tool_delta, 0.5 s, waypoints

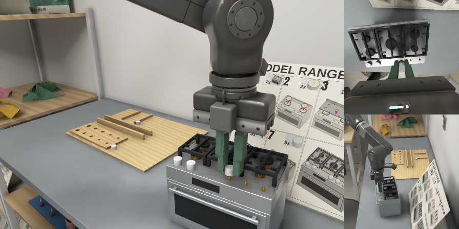R 84 236 377, 0 100 0, 83 0 -56, 15. Base. Camera 393, -1 36 93, 100 4 0

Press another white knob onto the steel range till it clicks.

R499500512500500500485 B500500500
